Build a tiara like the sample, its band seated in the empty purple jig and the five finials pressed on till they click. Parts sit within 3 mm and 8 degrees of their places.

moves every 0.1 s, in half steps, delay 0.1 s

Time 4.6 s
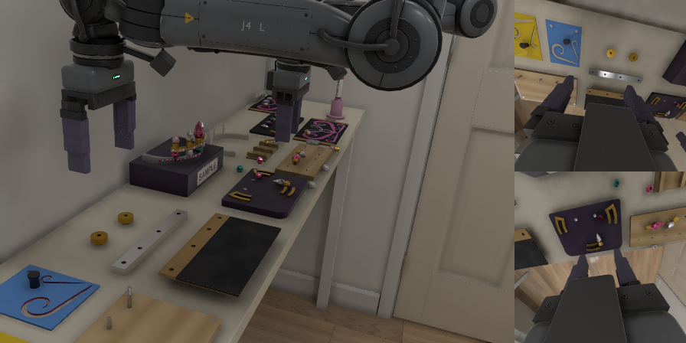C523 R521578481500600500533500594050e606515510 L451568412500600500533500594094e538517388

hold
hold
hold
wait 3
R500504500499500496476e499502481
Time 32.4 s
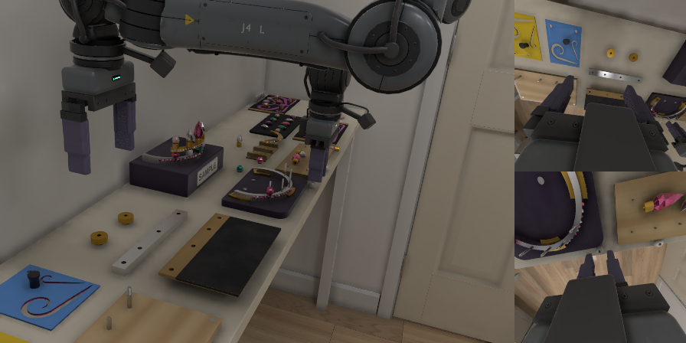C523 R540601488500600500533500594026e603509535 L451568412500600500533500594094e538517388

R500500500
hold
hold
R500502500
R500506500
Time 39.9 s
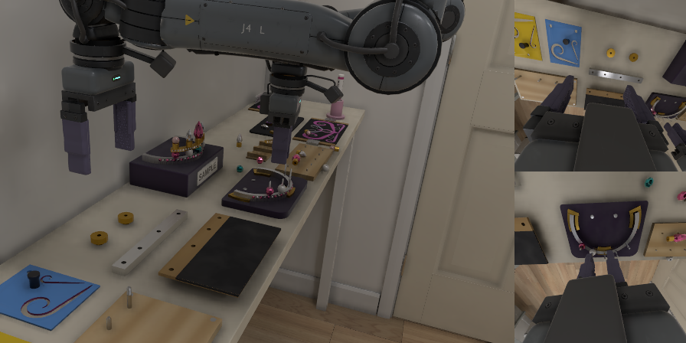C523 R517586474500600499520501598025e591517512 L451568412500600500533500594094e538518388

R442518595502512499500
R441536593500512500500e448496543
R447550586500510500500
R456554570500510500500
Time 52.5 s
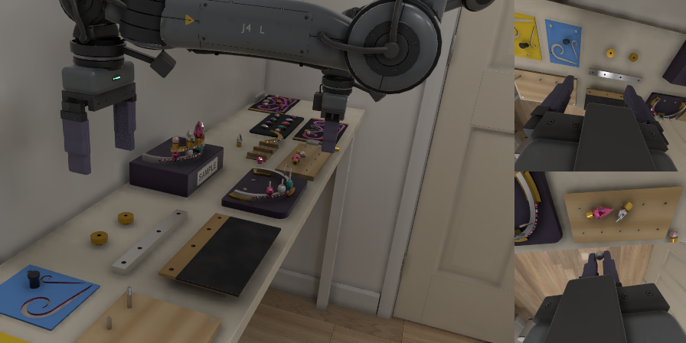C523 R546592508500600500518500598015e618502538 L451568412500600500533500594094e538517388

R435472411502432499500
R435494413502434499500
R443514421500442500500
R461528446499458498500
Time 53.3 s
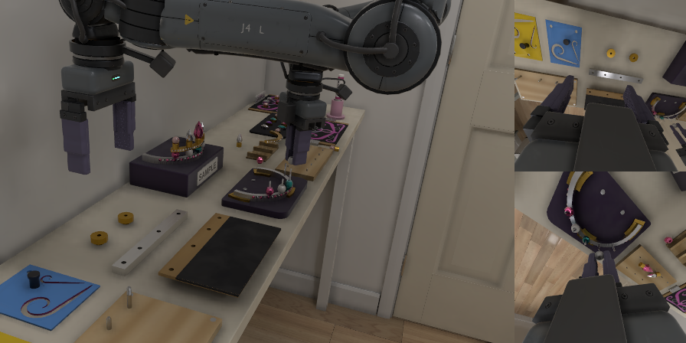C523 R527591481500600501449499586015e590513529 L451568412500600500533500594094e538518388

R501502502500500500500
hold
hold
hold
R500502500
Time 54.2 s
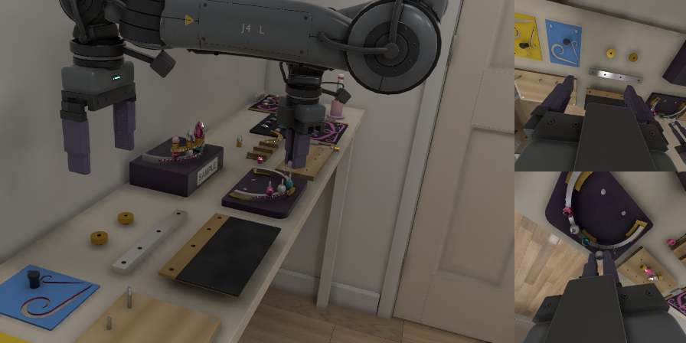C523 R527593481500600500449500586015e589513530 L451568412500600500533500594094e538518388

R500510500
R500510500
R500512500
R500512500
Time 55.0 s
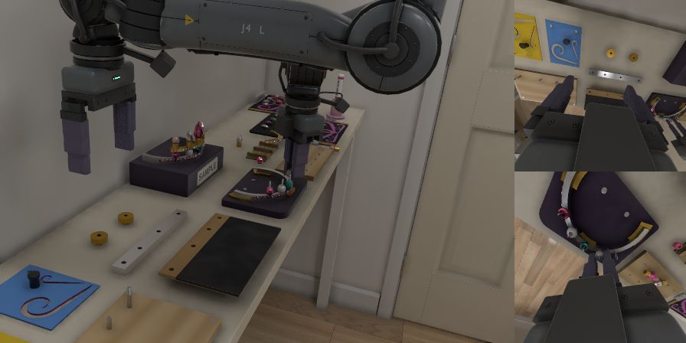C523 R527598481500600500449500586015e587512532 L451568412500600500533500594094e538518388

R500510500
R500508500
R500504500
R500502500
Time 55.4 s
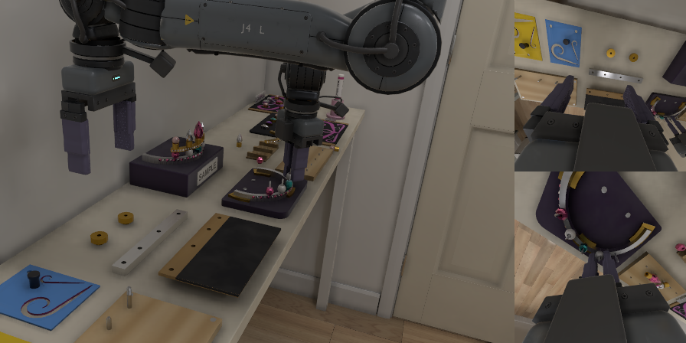C523 R527600481500600500449500586015e586512533 L451568412500600500533500594094e538518388

hold
hold
R502500499500500500510
R502500499500500500507
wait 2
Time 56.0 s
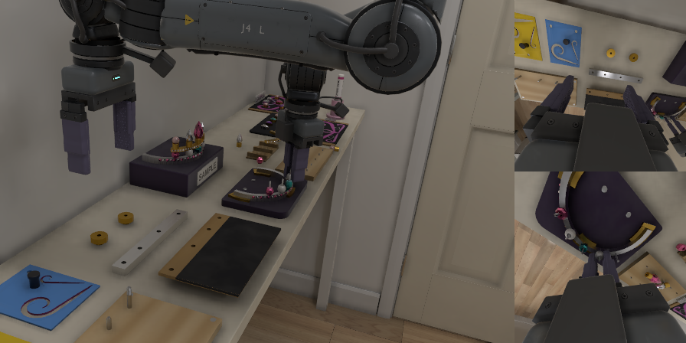C523 R527600481500600500449500586015e586512533 L451568412500600500533500594094e538518388

hold
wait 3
R500496500
R498490501
R499474503500498500500
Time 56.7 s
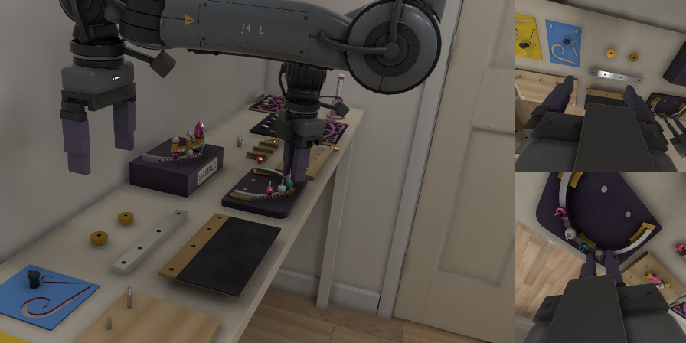C523 R527599482500600500449500586022e586512533 L451568412500600500533500594094e538518388

R495458508500494500504
R488446524500486500500e506506481
R478442545500476500500e495506481
R469456570500464500500e476498505
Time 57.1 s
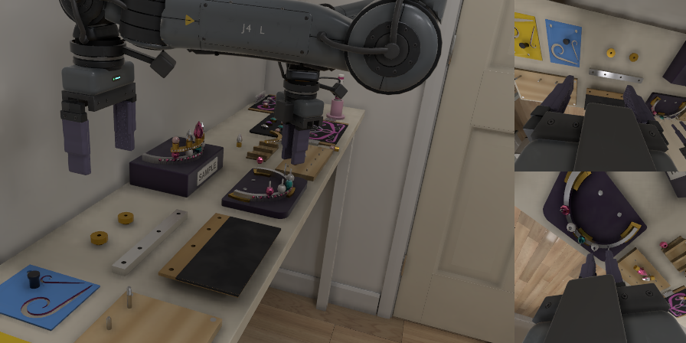C523 R525589485500600500442500582023e588513531 L451568412500600500533500594094e538518388

R462480587502454499500e456480553
R456510600502448499500e452462582
R456536598499448498500
R463554584500456500500
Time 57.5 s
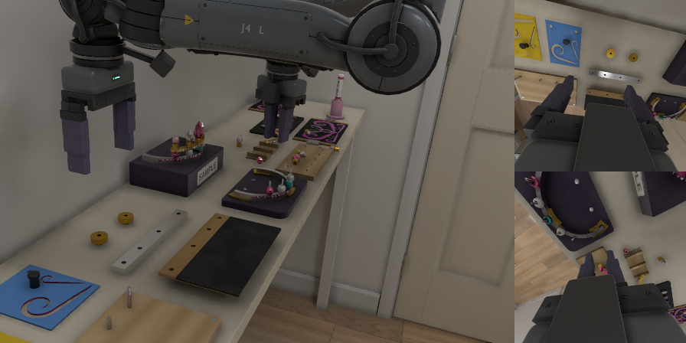C523 R516587504500600500417500556026e581509540 L451568412500600500533500594094e539518388

R469560570500464500500
R479552546500474500500
R486540526501484502500
R497524510
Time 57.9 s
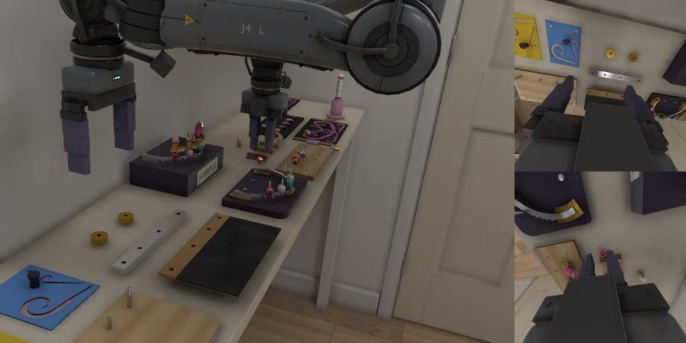C523 R510599518500600500406500535026e575504548 L451568412500600500533500594094e539518388

R501510502
hold
hold
R499500498
hold
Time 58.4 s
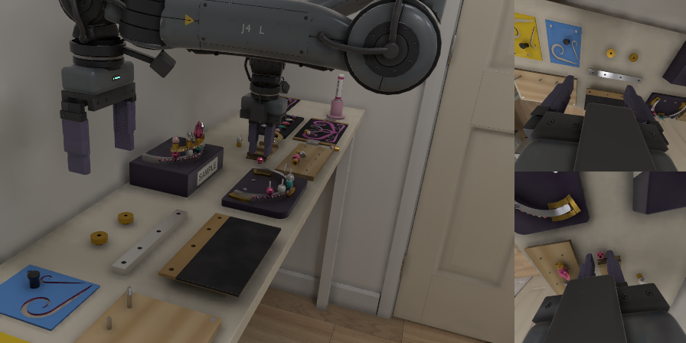C523 R510601518500600500406500533026e575504548 L451568412500600500533500594094e538518388

hold
R500504500
R500508500
R500514500
R500520500
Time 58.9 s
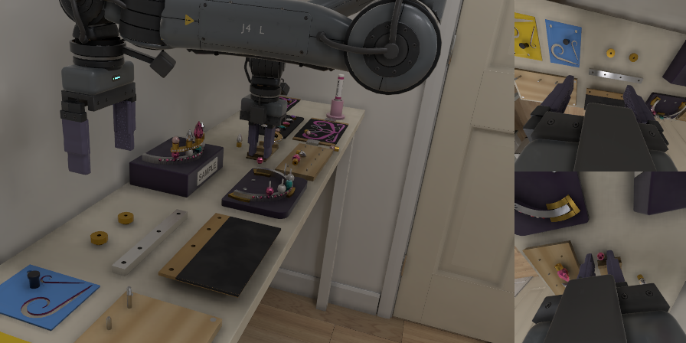C523 R510603518500600500406500533026e575504548 L451568412500600500533500594094e538518388

R500520500
R500516500
R500510500
hold
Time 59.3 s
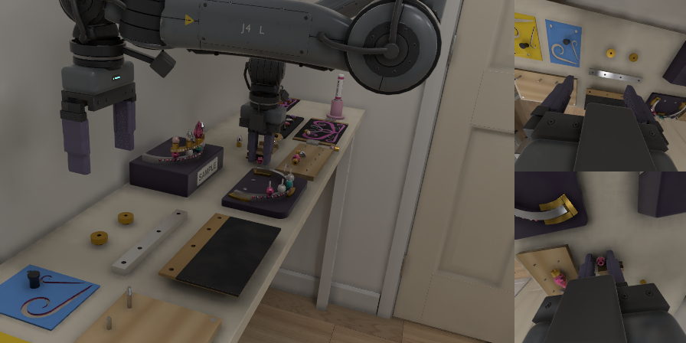C523 R510607518500600500406500533026e574504547 L451568412500600500533500594094e538518388

R500502500
R500502500500500500475
hold
hold
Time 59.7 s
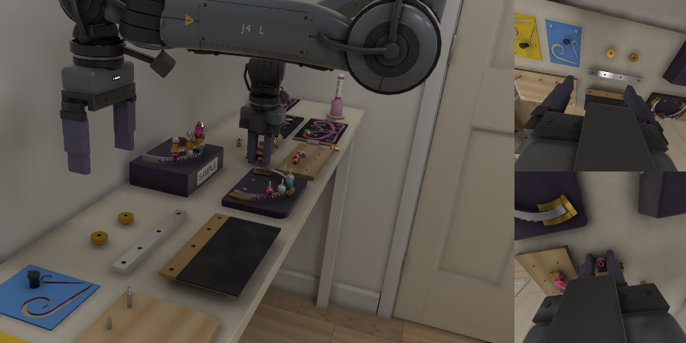C523 R510607518500600500406500533026e574504547 L451568412500600500533500594094e538518388

hold
hold
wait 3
R502494499500498500500
R502488495500496500500
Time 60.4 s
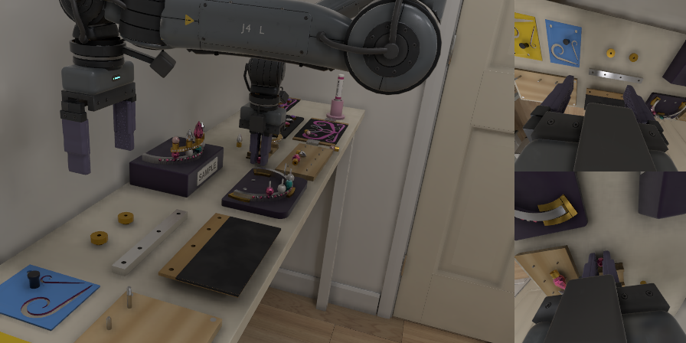C523 R510607518500600500406500533014e574504546 L451568412500600500533500594094e538518388

R507474485500490500500
R512460470500482500500
R520450450499468498500
R528446432497458499500
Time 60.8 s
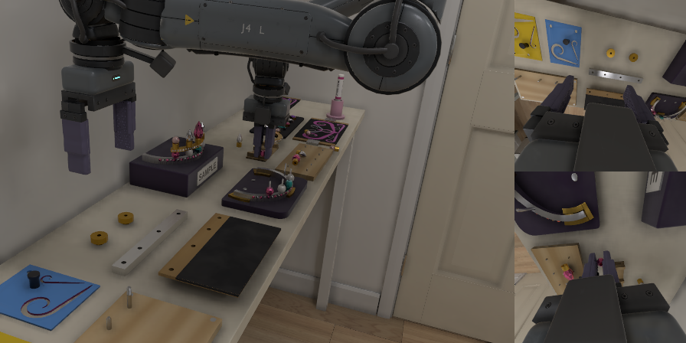C523 R512600513500600500403500523014e575504548 L451568412500600500533500594094e538518388

R532450420498452501500
R535462416500448500500
R534478419499450498500
R529494429499456498500
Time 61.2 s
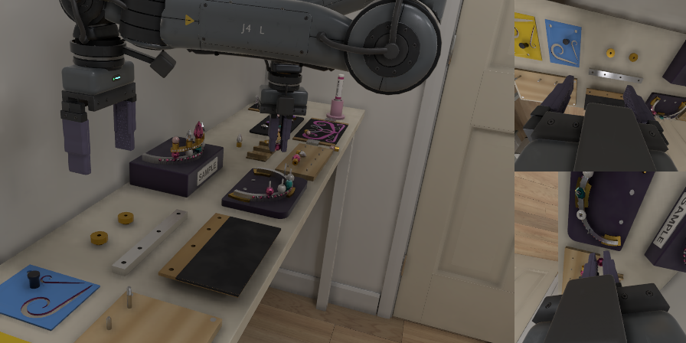C523 R519590496499600499401499485014e575505547 L451568412500600500533500594094e538518388

R520506452500468500500
R510510470498482501500
R504508488498492501500
R501506497
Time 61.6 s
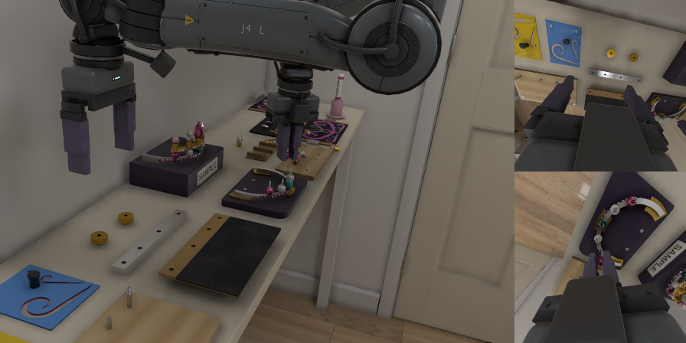C523 R523591486500600499406499465014e573506543 L451568412500600500533500594094e538518388

hold
R502500499
hold
R500500500
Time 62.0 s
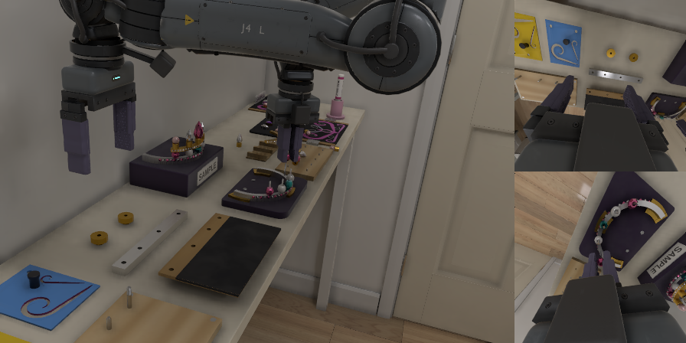C523 R523592486500600499407499465014e573506543 L451568412500600500533500594094e538518388

hold
R500502500
R500504500499500498500
R500508500
R498510501
R500510500
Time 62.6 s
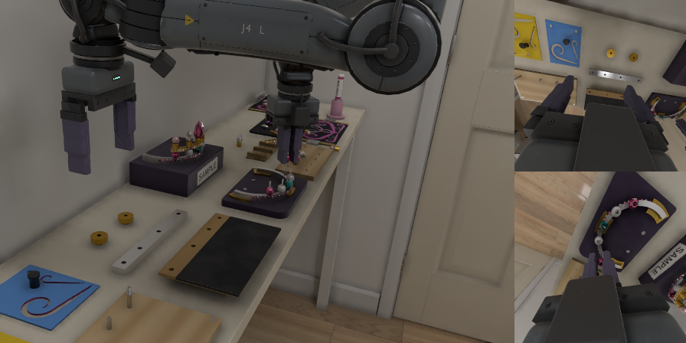C523 R523593486501600498406500465014e573506543 L451568412500600500533500594094e538518388

R500510500
R500510500
R500510500
R500510500
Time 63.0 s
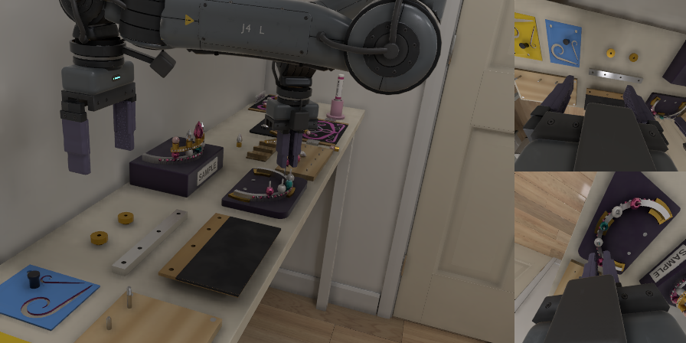C523 R523595486501600498406500465014e573506543 L451568412500600500533500594094e538518388

R499512498
R499512498
R500510500
R501510502
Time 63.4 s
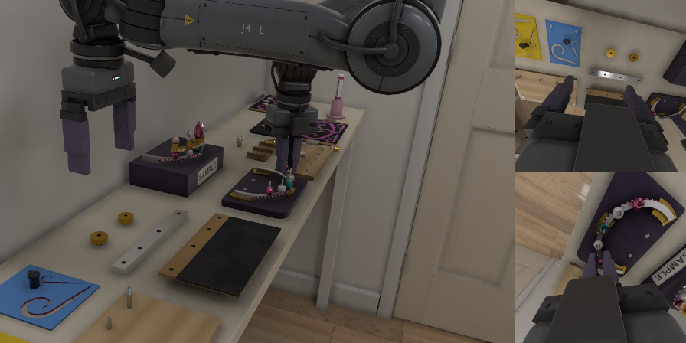C523 R523598486501600498406500465014e572507543 L451568412500600500533500594094e538518388

R501510502
R500508500
R500506500
hold
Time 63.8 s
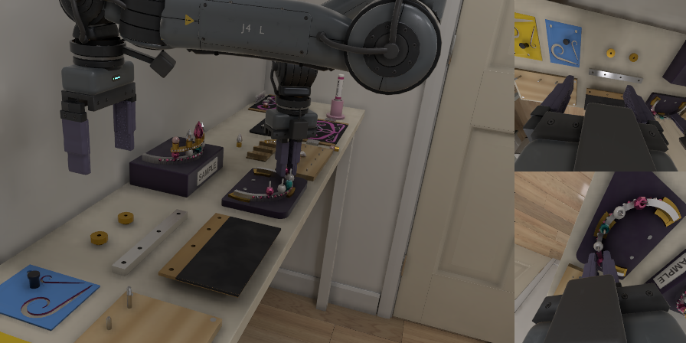C523 R523600486501600498406500465014e572507543 L451568412500600500533500594094e538518388

R500500500
hold
hold
R500500500500500500510
R500500500500500500507
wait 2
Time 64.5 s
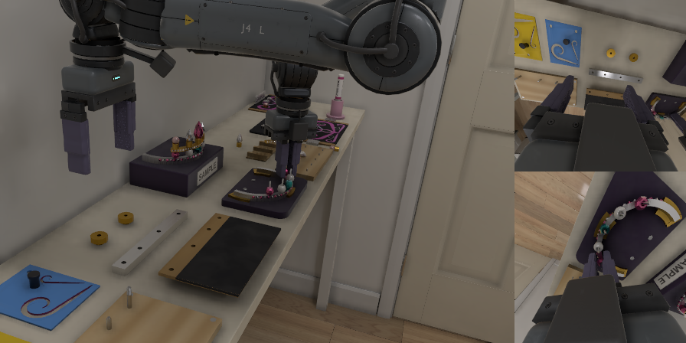C523 R523600486501600498406500465014e572507543 L451568412500600500533500594094e538518388

hold
hold
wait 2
R500494500
R501486502
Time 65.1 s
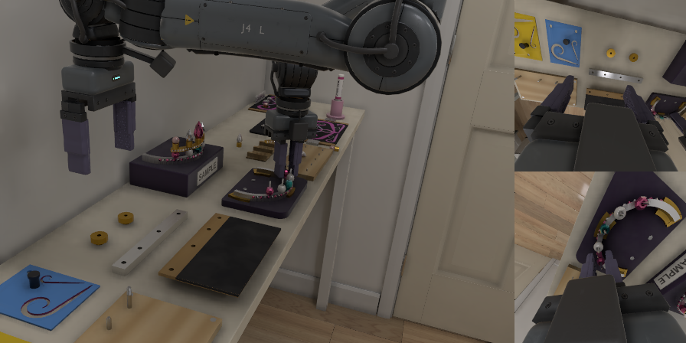C523 R523600486501600498406500465021e572507543 L451568412500600500533500594094e538518388

R500470511500502500500
R500456523500506500514
R499450549500510500500
R502454574497514499500
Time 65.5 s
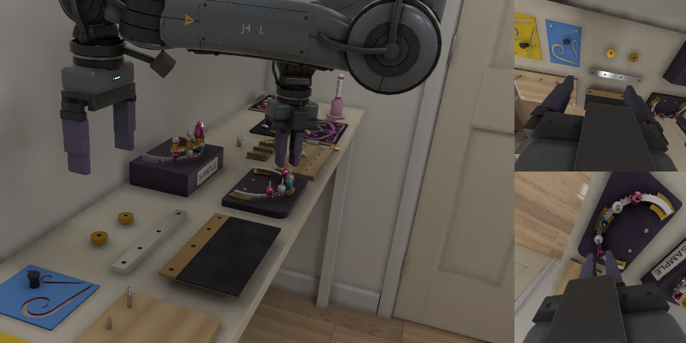C523 R523594489500600498406500467021e574506545 L451568412500600500533500594094e538518388

R501466594497518499500
R501482604498522501500
R500494609498524501500
R502500613498522501500
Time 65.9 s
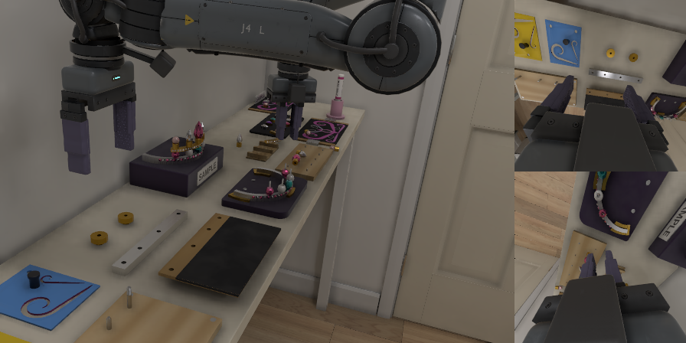C523 R523586508500600497402499480021e580498556 L451568412500600500533500594094e538518388

R502508613496522501500
R502514613496524501500
R501520611498524501500
R500526607498522501500
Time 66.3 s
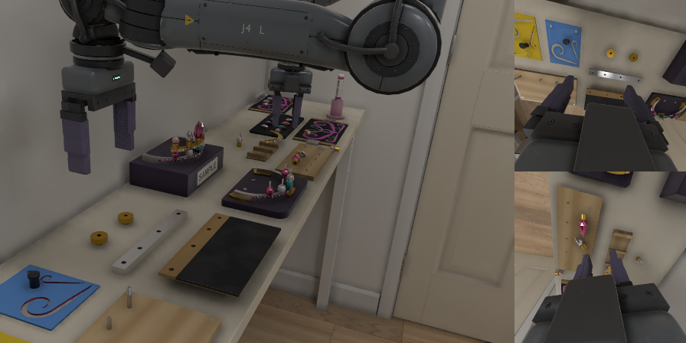C523 R524588533498600495400498497035e588489565 L451568412500600500533500594094e538518388

R502530596496518500500
R501532583498516501500
R501530559500512500500
R500524534500508500500
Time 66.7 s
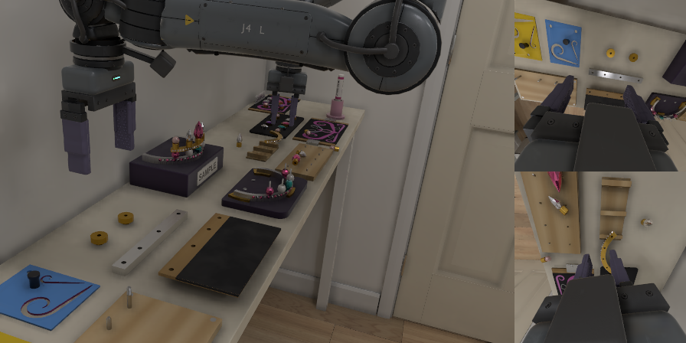C523 R524594554497600493401498512035e589486568 L451568412500600500533500594094e538518388

R499516513
R499508503
R500502500500500500500
hold
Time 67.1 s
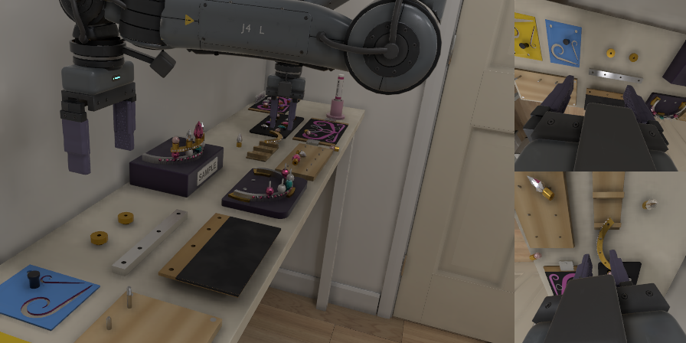C523 R524598559497600493401498516035e588487567 L451568412500600500533500594094e538518388

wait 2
R500504500
R500510500
R499518498
R501526497
